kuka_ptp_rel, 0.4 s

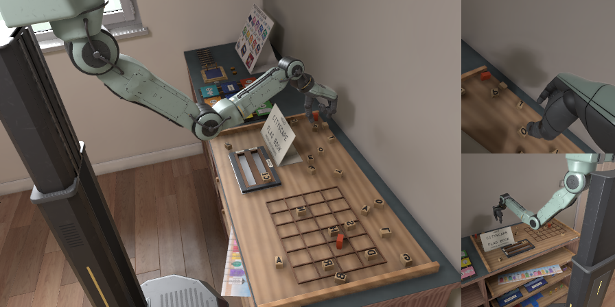R joints -16 33 76 -6 -74 10, 764 198 1000, -1 0 -100, 99 11 -1, 31, tips 19 22 149, 20 91 150, 8 52 89, -13 49 80. Torso joints 754. Base. Camera 280 -1024 1802, 9 81 -58, 98 -19 -12

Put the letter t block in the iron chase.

PTP_REL {A1 -0.37, A2 7.63, A3 -21.13, A4 -0.25, A5 13.26, A6 1.10}
GRIP(30.8)
